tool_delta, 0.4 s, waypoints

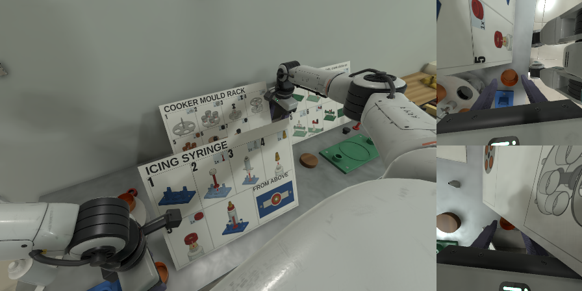R 256 492 644, 5 99 11, -44 -8 89, 68. L -151 493 94, 0 100 0, 60 0 -80, 68. Base. Camera 1360, 0 69 72, 100 0 0

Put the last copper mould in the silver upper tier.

R504498535 L500500535500500500500 B500500500
